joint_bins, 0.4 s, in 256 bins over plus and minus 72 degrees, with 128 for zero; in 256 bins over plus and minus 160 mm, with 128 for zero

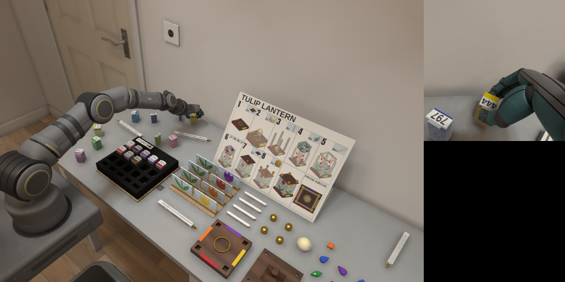R joints -12 72 -16 49 -15 14 73, 758 50 847, 35 28 -89, 78 -61 11, 24, tips 13 20 104, 18 55 106, 4 56 105. Torso joints 547. Base. Camera -56 -651 1627, 61 45 -65, 62 -78 5

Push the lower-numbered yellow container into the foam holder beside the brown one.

164 119 189 127 129 146 59 24 128 134 125 128 123 126 128 124 127 128 128 128 128
